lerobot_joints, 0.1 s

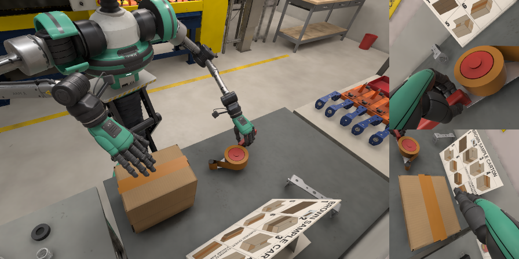R joints 93 79 -84 120 87 -73 18, 411 -268 322, -19 -9 -98, 89 41 -21, 29, tips 55 104 74, 26 142 99, 5 153 102, -18 145 98, -41 125 83. L joints 24 48 -42 94 24 -44 31, 538 261 69, 17 7 -98, -97 18 -15, 16, tips 17 -36 124, 20 -67 124, 4 -66 125, -12 -64 121, -28 -66 110. Torso joints 411. Base. Camera 792 -407 796, -46 55 -70, 72 69 7
{"right_j1.pos": 92.9, "right_j2.pos": 78.7, "right_j3.pos": -84.1, "right_j4.pos": 120.2, "right_j5.pos": 87.0, "right_j6.pos": -73.0, "right_j7.pos": 17.7, "right_grip.pos": 30, "right_thumb_x.pos": 55.4, "right_thumb_y.pos": 103.7, "right_thumb_z.pos": 74.3, "right_index_x.pos": 26.3, "right_index_y.pos": 141.8, "right_index_z.pos": 99.3, "right_middle_x.pos": 4.6, "right_middle_y.pos": 153.0, "right_middle_z.pos": 102.0, "right_ring_x.pos": -17.8, "right_ring_y.pos": 144.7, "right_ring_z.pos": 97.6, "right_little_x.pos": -40.5, "right_little_y.pos": 124.9, "right_little_z.pos": 82.8, "left_j1.pos": 23.6, "left_j2.pos": 48.0, "left_j3.pos": -41.7, "left_j4.pos": 94.3, "left_j5.pos": 23.9, "left_j6.pos": -43.7, "left_j7.pos": 31.0, "left_grip.pos": 17, "left_thumb_x.pos": 16.6, "left_thumb_y.pos": -35.6, "left_thumb_z.pos": 124.3, "left_index_x.pos": 19.6, "left_index_y.pos": -67.2, "left_index_z.pos": 124.0, "left_middle_x.pos": 4.0, "left_middle_y.pos": -66.2, "left_middle_z.pos": 124.8, "left_ring_x.pos": -11.9, "left_ring_y.pos": -64.4, "left_ring_z.pos": 120.9, "left_little_x.pos": -27.8, "left_little_y.pos": -65.9, "left_little_z.pos": 109.5, "t1.pos": 411.2, "forward.pos": 0.0, "left.pos": 0.0, "turn_left.pos": 0.0}

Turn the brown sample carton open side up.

{"right_j1.pos": 92.9, "right_j2.pos": 78.8, "right_j3.pos": -84.1, "right_j4.pos": 120.2, "right_j5.pos": 87.0, "right_j6.pos": -73.0, "right_j7.pos": 17.6, "right_grip.pos": 30, "right_thumb_x.pos": 55.2, "right_thumb_y.pos": 103.7, "right_thumb_z.pos": 74.4, "right_index_x.pos": 26.6, "right_index_y.pos": 144.0, "right_index_z.pos": 95.9, "right_middle_x.pos": 4.6, "right_middle_y.pos": 153.1, "right_middle_z.pos": 101.9, "right_ring_x.pos": -17.9, "right_ring_y.pos": 144.1, "right_ring_z.pos": 98.2, "right_little_x.pos": -40.6, "right_little_y.pos": 125.2, "right_little_z.pos": 82.4, "left_j1.pos": 26.4, "left_j2.pos": 46.0, "left_j3.pos": -42.9, "left_j4.pos": 87.0, "left_j5.pos": 35.6, "left_j6.pos": -42.9, "left_j7.pos": 26.4, "left_grip.pos": 1, "left_thumb_x.pos": 20.6, "left_thumb_y.pos": -64.6, "left_thumb_z.pos": 111.3, "left_index_x.pos": 20.5, "left_index_y.pos": -48.5, "left_index_z.pos": 117.5, "left_middle_x.pos": 5.1, "left_middle_y.pos": -61.4, "left_middle_z.pos": 122.7, "left_ring_x.pos": -12.3, "left_ring_y.pos": -61.4, "left_ring_z.pos": 119.9, "left_little_x.pos": -27.8, "left_little_y.pos": -65.7, "left_little_z.pos": 109.5, "t1.pos": 411.2, "forward.pos": 0.0, "left.pos": -0.1, "turn_left.pos": 0.0}
